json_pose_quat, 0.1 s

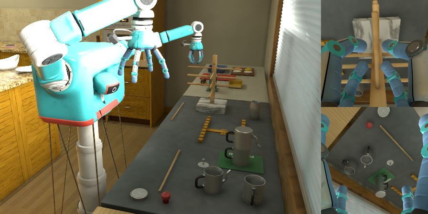R 409 -348 463, 0 0 -100, 0 100 0, 126, tips 0 -73 123, 72 0 123, 0 72 123, -72 0 123. L 392 711 305, 0 -1 -100, -67 74 -1, 31, tips 0 22 123, 22 0 123, 0 -22 123, -22 0 123. Base. Camera 701 -1178 664, -26 91 -33, 96 28 0
{"right": {"position": [0.409, -0.348, 0.463], "rotation": [0.000, 0.000, -1.000, 0.000], "gripper": 0.126, "thumb": [0.000, -0.073, 0.123], "index": [0.072, 0.000, 0.123], "middle": [0.000, 0.072, 0.123], "ring": [-0.072, 0.000, 0.123]}, "left": {"position": [0.392, 0.711, 0.305], "rotation": [0.000, 0.359, -0.933, 0.005], "gripper": 0.031, "thumb": [0.000, 0.022, 0.123], "index": [0.022, 0.000, 0.123], "middle": [0.000, -0.022, 0.123], "ring": [-0.022, 0.000, 0.123]}, "base": [0.000, 0.000, 0.000]}

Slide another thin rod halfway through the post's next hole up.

{"left": {"position": [0.387, 0.699, 0.314], "rotation": [0.001, 0.278, -0.961, 0.005], "gripper": 0.032, "thumb": [0.000, 0.023, 0.123], "index": [0.023, 0.000, 0.123], "ring": [-0.023, 0.000, 0.123]}}
